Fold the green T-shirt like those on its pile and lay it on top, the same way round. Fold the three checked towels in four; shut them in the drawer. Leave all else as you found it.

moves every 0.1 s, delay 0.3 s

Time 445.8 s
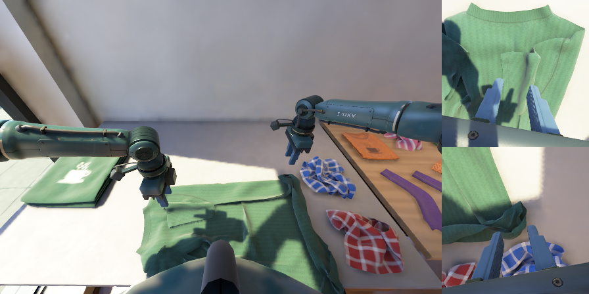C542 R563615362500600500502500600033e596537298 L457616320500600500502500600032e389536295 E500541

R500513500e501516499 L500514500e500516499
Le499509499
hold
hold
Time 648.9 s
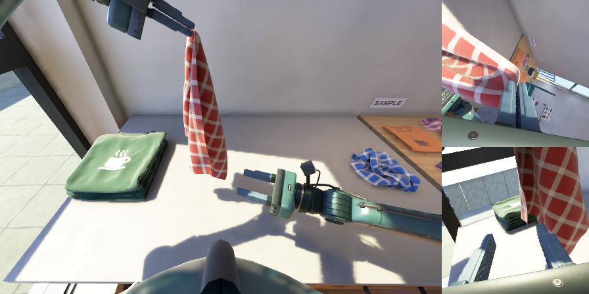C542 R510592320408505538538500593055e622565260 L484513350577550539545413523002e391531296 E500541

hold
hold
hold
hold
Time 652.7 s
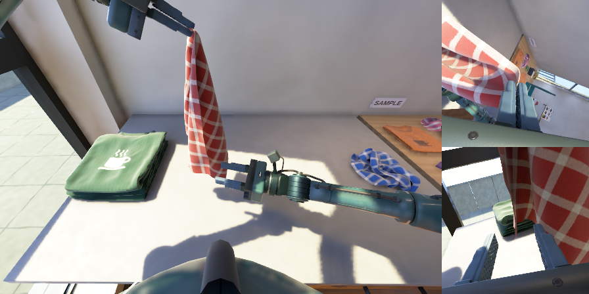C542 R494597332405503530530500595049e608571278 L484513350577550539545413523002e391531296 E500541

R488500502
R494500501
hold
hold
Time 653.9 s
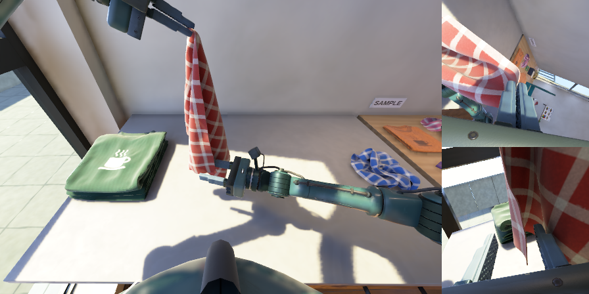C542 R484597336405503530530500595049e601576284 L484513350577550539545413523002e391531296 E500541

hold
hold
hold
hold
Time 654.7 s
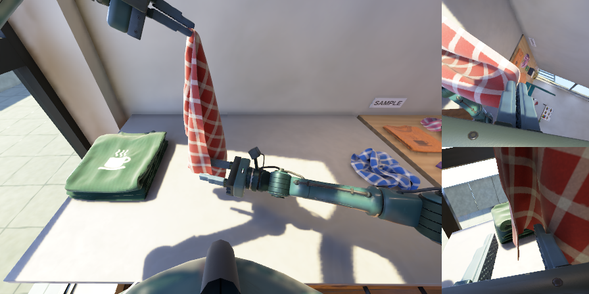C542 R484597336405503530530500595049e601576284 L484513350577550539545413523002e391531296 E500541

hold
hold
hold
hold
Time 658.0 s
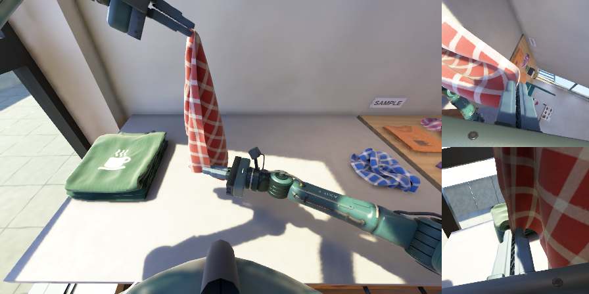C542 R484597336405503530530500595002e598587276 L484513350577550539545413523002e391531296 E500541

R502499501500500499500e493514488 L499500500
R508496501500501497500e504501495 L495501500500498500500
R517493501501502493500e519482503 L491502499499496501500
R526489501502502489500 L487503499499494501500
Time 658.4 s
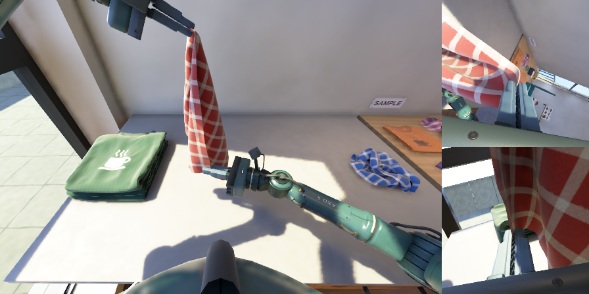C542 R484597336405503530530500595002e595594271 L484513350577550539545413523002e391531296 E500541

R532485502502502486500 L485504498499493501500
R534484503502502485500 L484505498499493502500e489497489
R532484503502502485500 L484505498498493502500e490495489
R531484502502503485500 L485505498498493502500
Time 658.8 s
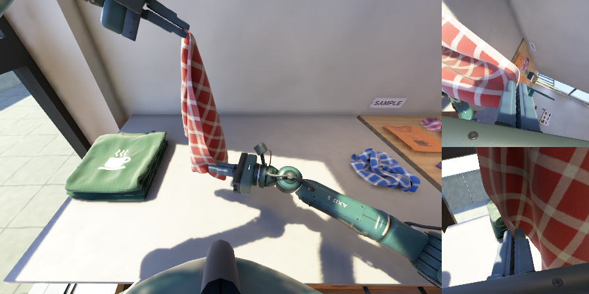C542 R492594336406514532532495595002e606582272 L480514350574551544544414526002e387531293 E500541

R530483502502503485500 L486506498499492502500
R528483502501503484500 L486505498499492501500
R526483502501503484500 L487505498499492501500
R524482502502503485500 L487506498499493502500
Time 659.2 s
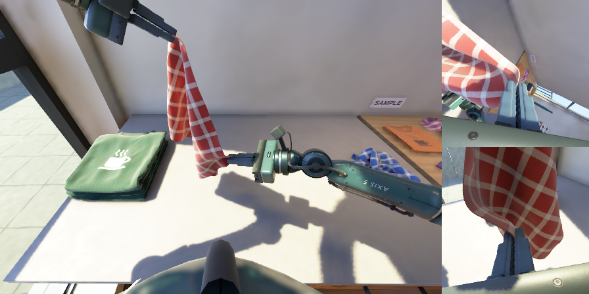C542 R504587337412531536533486593002e614568272 L474516350569554549543416532002e384529289 E500541

R522482502502503485500 L488507498498493502500
R520481503502503485500 L490507497498493501500
R517480503503502485500 L490507497498492500500
R516479502505502485500e500481504 L491507497496492499500
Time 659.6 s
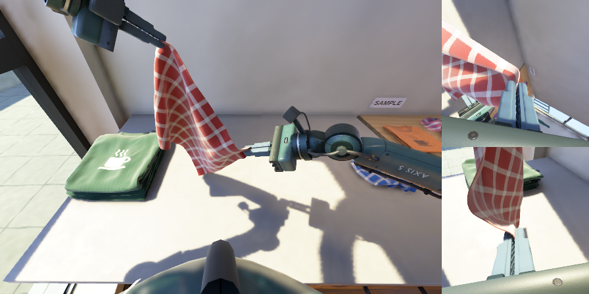C542 R516580337423549541533477591002e619557270 L469518349561555556541417537002e381529286 E500541

R515479502506502486500 L492508497495493497500
R515479502506503486500 L492508497495493496500
R514478503506502486500 L492509497495493496500
R513476503507502486500 L492509496495493496500
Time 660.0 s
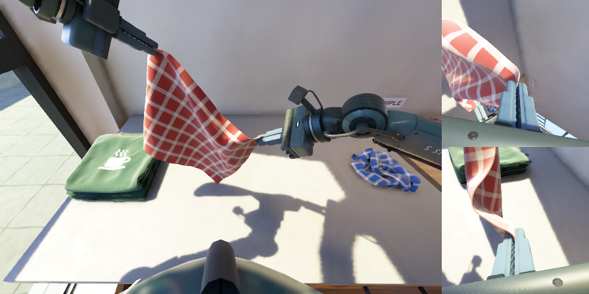C542 R523572338437563545530466589002e620550271 L465521348555558560537418545002e378529283 E500541

R513476502507502486500 L492509496495492497500
R512476502506502486500 L493509496495492497500
R512475503506503486500 L494510496495493496500
R511474503506503486500 L494511496495493496500
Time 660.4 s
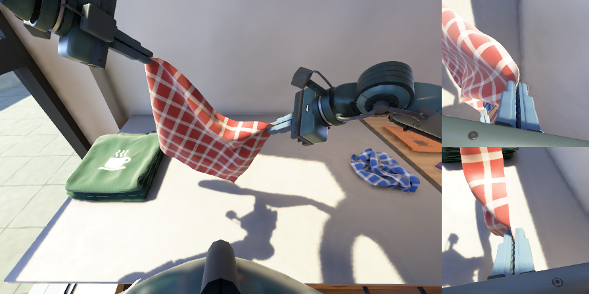C542 R530561339454570554524451584002e619543274 L461526346552559562526420555002e376531280 E500541

R510474502507502486500 L494511496495493496500
R509473502507502485500e492479509 L495511496495493496500
R508474502506502486500 L496511495495493496500
R505475502505502488500 L497510495495493497500
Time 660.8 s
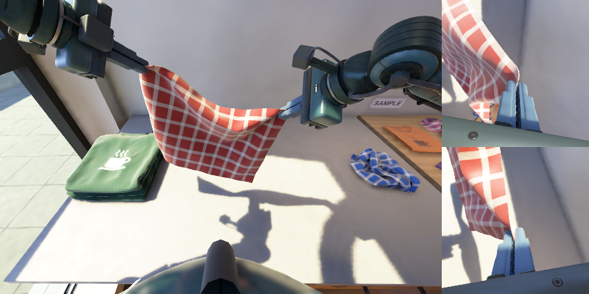C542 R535552340469573561517441579002e617538277 L458530345548561563517423562002e374532278 E500541

R504479501505502490500 L497508496496494498500
R503484501504502492500e493485504 L498506498497496498500
R502489501503501494500e495486501 L499505499498498498500
L500503499499499499500
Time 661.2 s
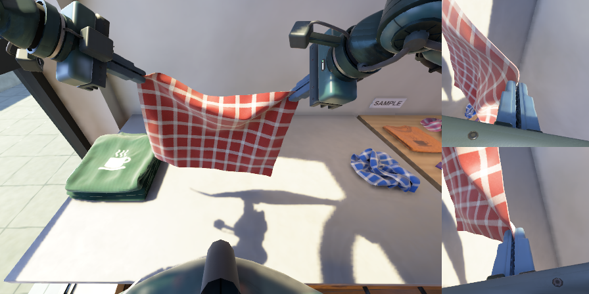C542 R538541340485572568506432573002e613529281 L457534343545563563506427568002e373533276 E500541

hold
hold
R500500500
hold
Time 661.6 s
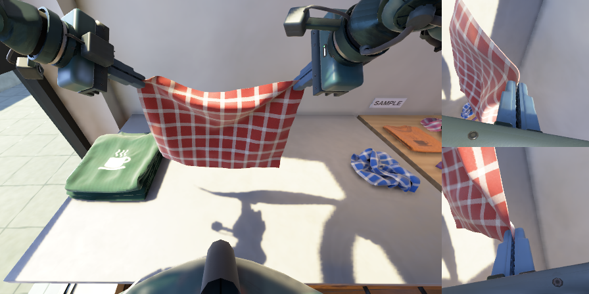C542 R539536341493570571501429570002e611524282 L456536342544564563501429571002e372534275 E500541

hold
hold
hold
hold
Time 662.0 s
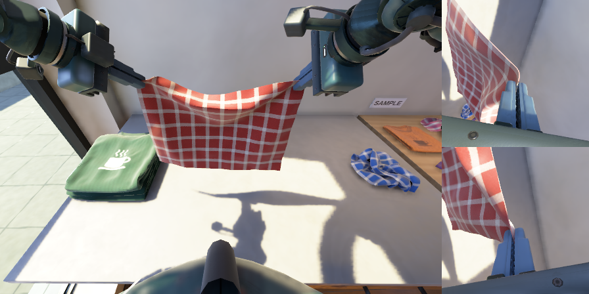C542 R539536341493570571501429571002e611524282 L456536342544564563501429571002e372534275 E500541

hold
hold
hold
hold
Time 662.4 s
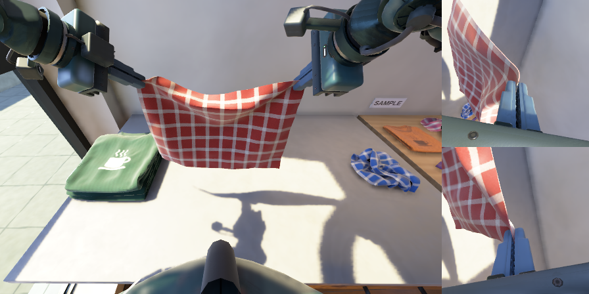C542 R539536341493570571501429571002e611524282 L456536342544564563501429571002e372534275 E500541

hold
hold
hold
hold
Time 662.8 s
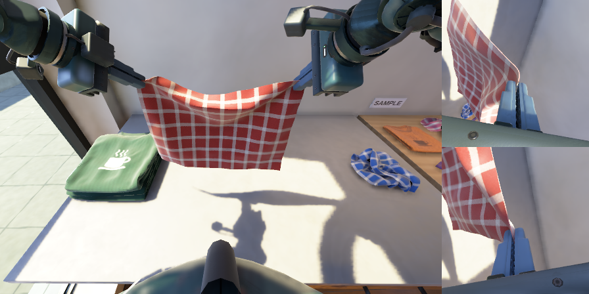C542 R539536341493570571501429571002e611524282 L456536342544564563501429571002e372534275 E500541

hold
hold
hold
hold
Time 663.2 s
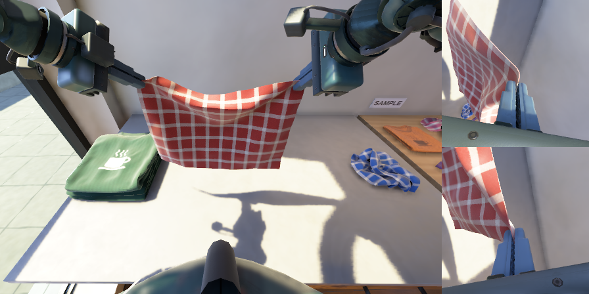C542 R539536341493570571501429571002e611524282 L456536342544564563501429571002e372534275 E500541

hold
R504506496499500500500 L503505496499499500500
R510512491498500500500 L508512491498499501500
R516520488496500500500 L512520488496499502500
R518524486495500500500 L514525487495499502500
R518528488494500500500 L514528488494498502500
R516529490494500500500 L513528490494498502500e505500508
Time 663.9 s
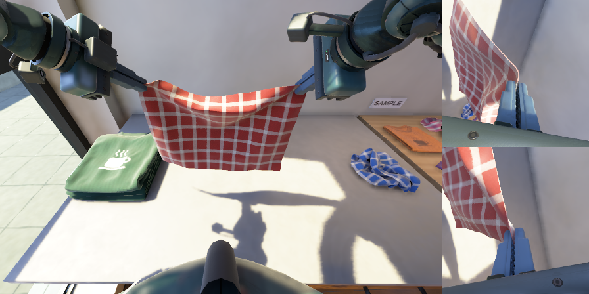C542 R542539338493572569501430572002e615527278 L458539340543565562501430572002e373534276 E500541

R514529493494500500500 L510529493494499502500
R511529495495500500500 L507528496495499502500
R508529497495500500500 L505530497494498502500
R504529498494500500500 L504529499494498502500
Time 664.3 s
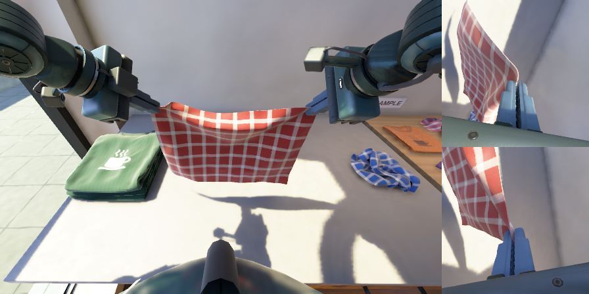C542 R548549334492576564502436577002e619531273 L463549335539571559502436577002e374535279 E500541

R502530502493500500500 L502531502493499502500
R501530506492500500500 L500531506492500501500
R500528512492500500500 L499528512492500500500
R500524517493500500500 L499524517493500500500
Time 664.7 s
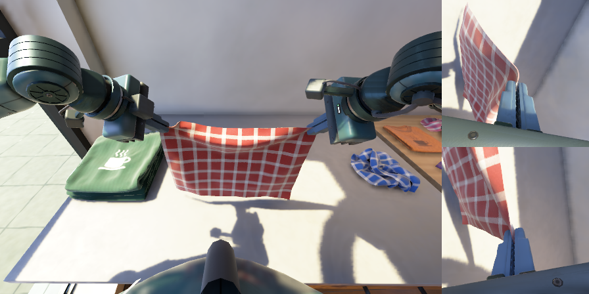C542 R551562332492581558502442581002e622536269 L465561334536576553502442582002e376538281 E500541

R500520522494500500500 L499520522495500500500
R500517526495500500500e491503515 L500517526496500500500
R500517527496500500500e491502515 L500517527496499500500
R500518526497500500500 L500518526496499500500
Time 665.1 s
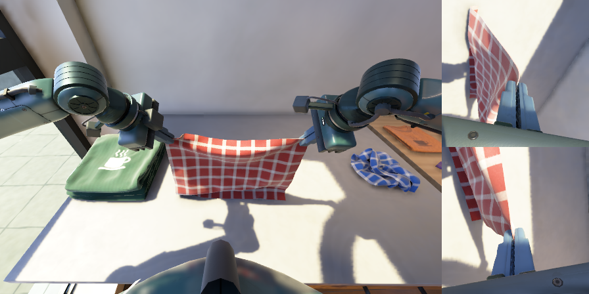C542 R552573337492587549502451587002e620540272 L465573339535582545502452587002e378542284 E500541

R500519524497500500500 L500520524497500500500
R500520523 L499520524498500500500
R500521523498500500500 L499521523498500500500
R501522522497500500500 L500522522497500500500e511506510
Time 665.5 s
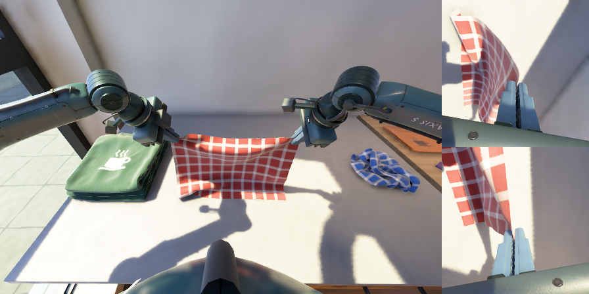C542 R552582349492590542502458591002e615542280 L466582351535585539502458591002e384546290 E500541

R500522522497500500500 L500522522497500500500e512506510
R500522522498500500500 L500522522e512506510
R500522522 L500522522
R501522522 L499522522500499500500
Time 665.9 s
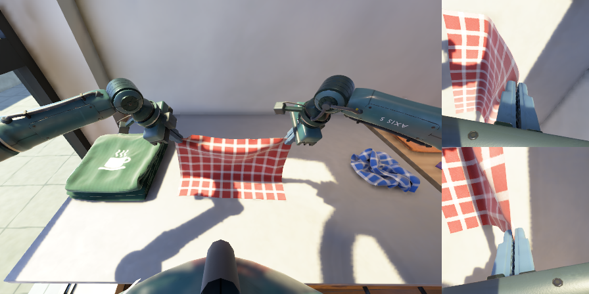C542 R552591359492592538502462592002e610545285 L466591360535587535502461592002e389549294 E500541

R500521523 L499522522
R500522522 L500523522
R500524521 L500523521500500500500
R501524520 L499523520501500500500
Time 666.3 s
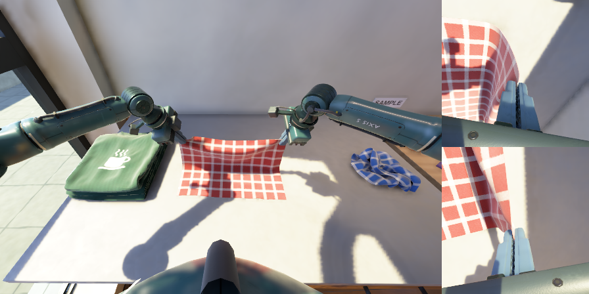C542 R552600368492592537502463593002e605549290 L466600370535587534502463593002e394552298 E500541

R500523517505500500500 L499523518505500500500
R500520512509499499500 L499520513509500500500
R500510495511500500500 L500511495511500500500
R500500478511500500500e524498480 L500502478511499500500
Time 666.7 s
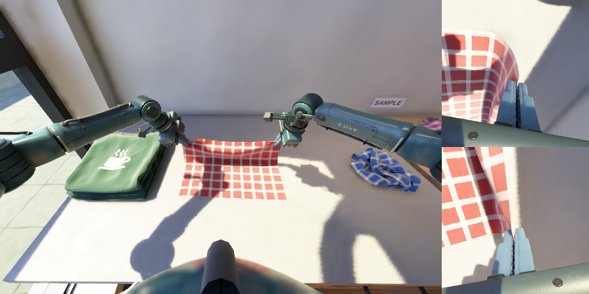C542 R552610377492592538502462593002e600554294 L466610379535587535502462592002e400557301 E500541

R500498468509500500500e526498477 L500498469509500500500
R499501468507500500500e521501479 L500501468507500500500
R499507470505500501500 L500507470505500500500
R499509471505500500500 L500509471505500500500
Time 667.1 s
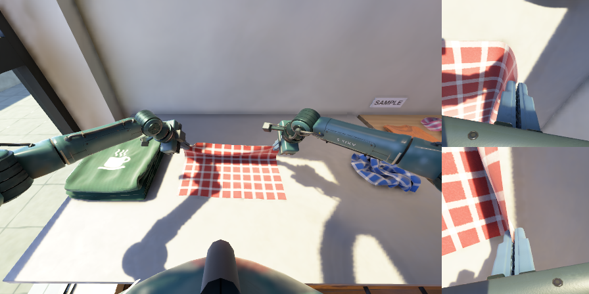C542 R552614375492586550502450587002e605555289 L466614377535581547502450586002e395559297 E500541

R500510470505500500500 L500511471504500500500
R500511471504500500500 L500512472504500500500
R500512472503500500500 L500513473503500501500
R500513473503500500500 L500513473503500501500
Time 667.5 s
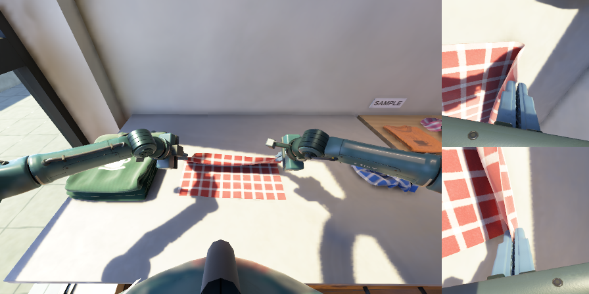C542 R552617360493581559502441581002e614558279 L466616362535576554502441581002e385563288 E500541

R500513476 L499513475502500500500
R500512480502500500500 L500512479502500500500
R500509485 L500510485
R500507489501500500500 L501508489501500500500
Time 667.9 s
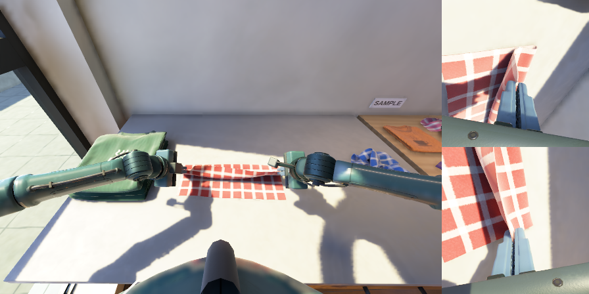C542 R552622349493578563502437578002e617561272 L466622350535574558502438578002e382567281 E500541

R500504494 L500504495
hold
R500500500
hold
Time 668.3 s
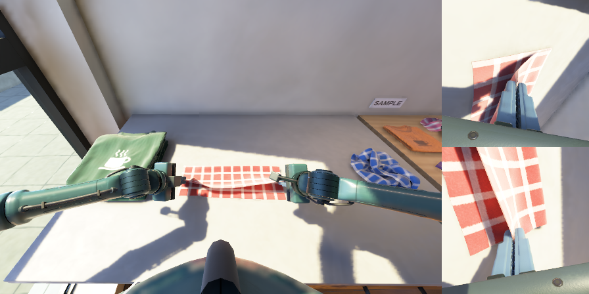C542 R552625343492577564502436577002e618562270 L466625345535572559501436577002e380569278 E500541

hold
hold
hold
R500500501
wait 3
R500501498 L499502497501500500500
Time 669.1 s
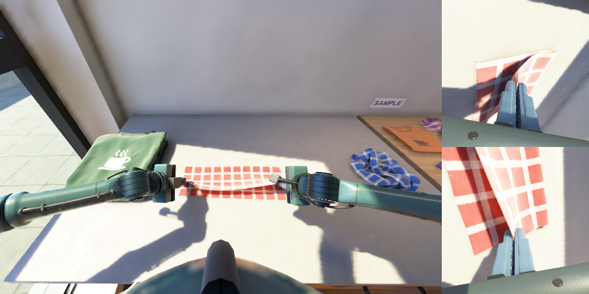C542 R552626343493577564502436577002e618562270 L465625345535572559502436577002e380569279 E500541

R500502495 L498504495
R499504492499500499500 L496505492501500500500
R498506491498501499500 L495506491502500500500
R498507490498501499500 L495507490
R498507489498501499500 L495507490501500500500
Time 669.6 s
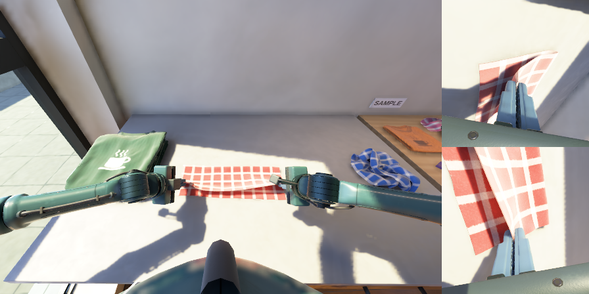C542 R552626342493577564502436577002e618563269 L465626343535572560502435576002e380570277 E500541

R499506490 L496506491501500500500
R498505492499500499500 L496506492
R499504494499500499500 L497505494501500500500
R499503496e498499503 L497503496
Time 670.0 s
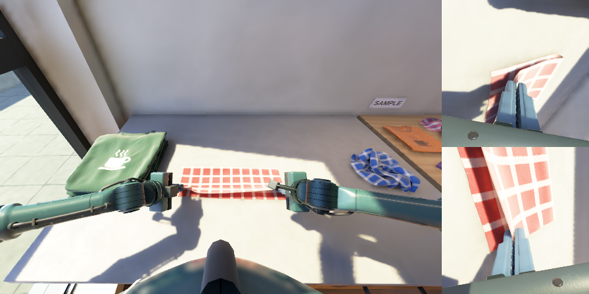C542 R551629337495579561502439579002e618564269 L463629339535570561502434575002e378571273 E500541

hold
R500500499 L499501499
hold
L500500500
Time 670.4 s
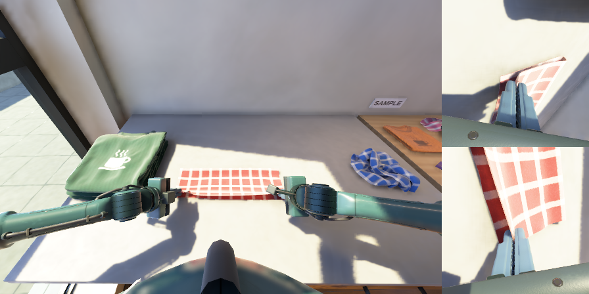C542 R550630335495579561501439579002e618564269 L462631337536570562501433574002e377571271 E500541

hold
hold
R500500501500501499513 L500500500501500500513
hold
R500500500500500500500
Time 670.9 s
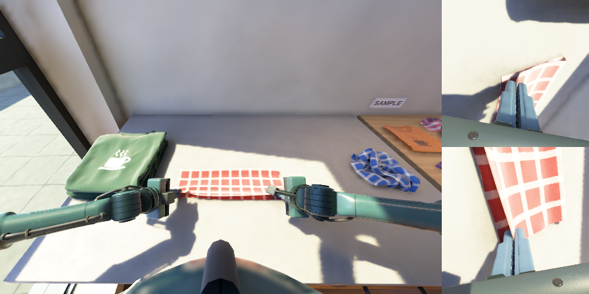C542 R550630335495579561501439579002e618564269 L462631337536570562501433574002e377571271 E500541

hold
hold
hold
hold
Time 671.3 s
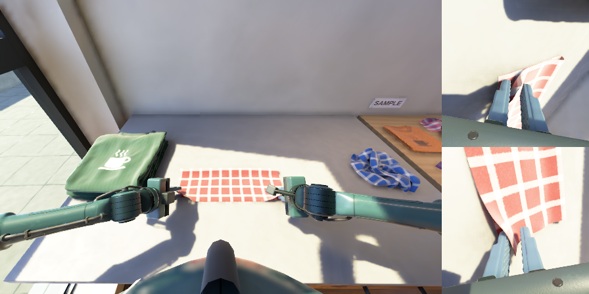C542 R550630335496579561501439579015e617564270 L462630337536569563501432573015e377571271 E500541

hold
R500500493497501499500 L498502494
R500499486494501498500 L496502488498500501500
R500497481492502497500 L496502483496499501500
R501496479490502497503 L497501482495499502503
R503494481490501498500 L498498485492498504500
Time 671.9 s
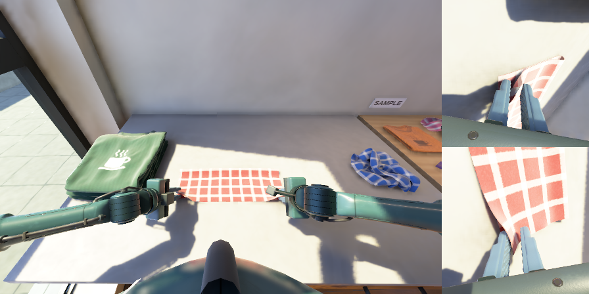C542 R550630332497582557501443582015e618564270 L461630335535569563502433574015e376571270 E500541

R506491485491501499500 L500494489489497505503e503491513
R509487488492500500500 L505487492488496505500
R511484490493500500503 L506483493488496505500
R513483492493500500500 L507481493489497505500
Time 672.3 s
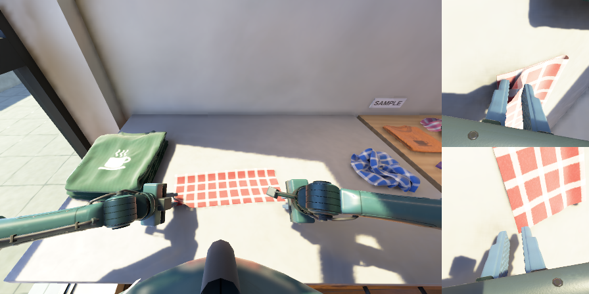C542 R552628324501589546502454589018e619561269 L460629329530577556502441581020e375568271 E500541

R513484495494500500500 L508482496490497505500
R511487497495500500500 L508485498493498504500
R508490499497500500500 L506488499495498503503
R504494500 L503493499
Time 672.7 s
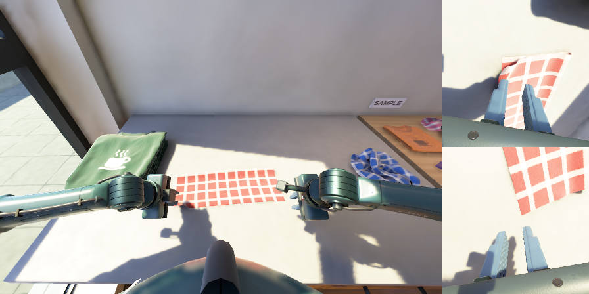C542 R557621321500593537502463593021e622556265 L462622326521587544502454589020e379566279 E500541

hold
hold
hold
hold
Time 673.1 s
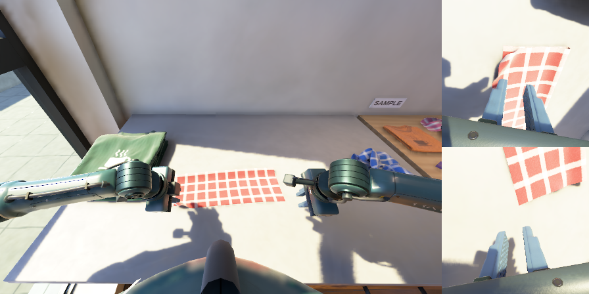C542 R559618320500594535502465594021e623554264 L464619326518590541502458591023e382565283 E500541

R495500500498503501500 L496499499499500500500
R489500501496506503503 L492497498
R481499502495509505500 L487494498499500501500
R475498503494511506500 L484492497499500502500
R473497503494513506500 L483491496498499502500
R473498503494513506500e484504523 L482492496498499501500
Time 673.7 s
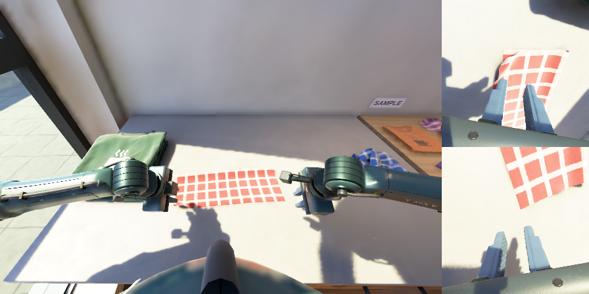C542 R554618321499595530510470595024e621555268 L461617325517590540502459591023e380563281 E500541

R472498503494513507500 L483492496498499501500
R472498503493513507503 L482492497498499502503
R472498503493513507500 L482491497
R472498503494513507500 L482491497498500501500
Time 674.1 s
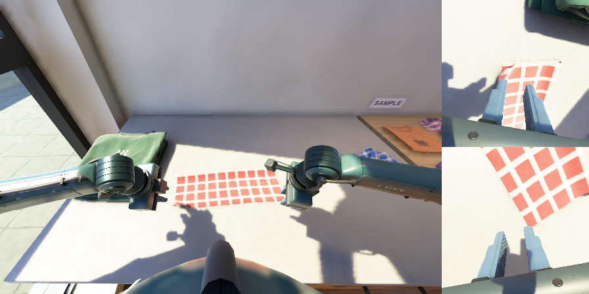C542 R543617322495597522530480593024e614558278 L454614324515591538502462592023e375559276 E500541

R472497503494513507500 L483492496498500501500
R473497503493513507500 L483492496498499502500
R473497503493513507500 L482492496
R472498503494513507503 L482491497499500502500
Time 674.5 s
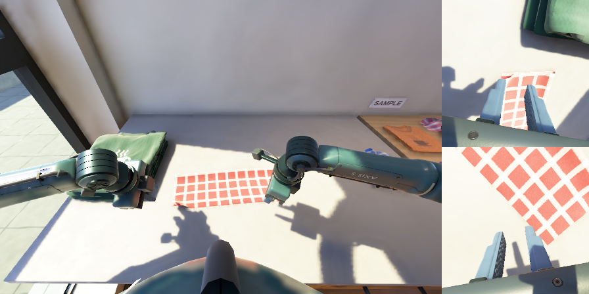C542 R532616323489598516547491588027e609560284 L447611323513593536502464593026e372556272 E500541

R471497503494512507500 L482491496498500502503
R472497504494512507500 L483492496498499502500
R472497504494513507500 L482492496498499502500
R472497504494513506500 L482492496
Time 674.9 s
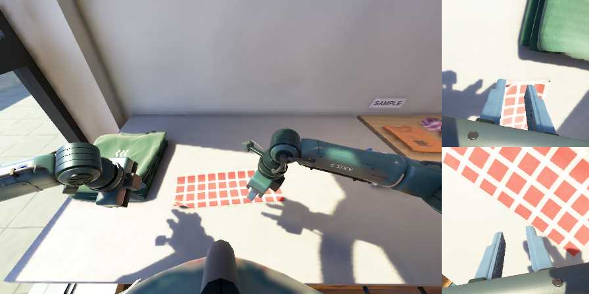C542 R519615325480598508564507576030e600564291 L439607321510594533503466594029e368552265 E500541

R472497503493513506500 L483491497498500501500
R472497503493513507503 L483491497498499501500
R472497504494513507500 L482492497498499502500
R472497504494513507500 L482492496498499502503
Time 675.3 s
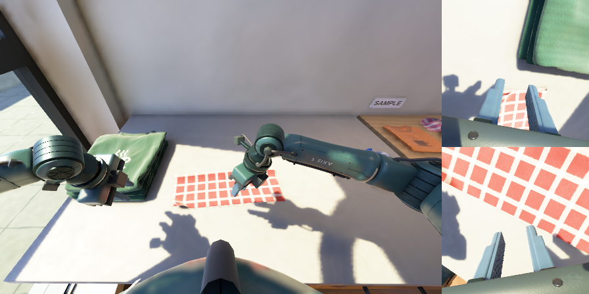C542 R508614326473596504575518564030e594566294 L432604320507595532502468595029e366549261 E500541

R472497504494513507500 L482492496
R472496505494513507500e484504506 L482491497499500502500
R472496504494513507500 L482491496498500502500
R472497504494512507503 L483492496498499502500
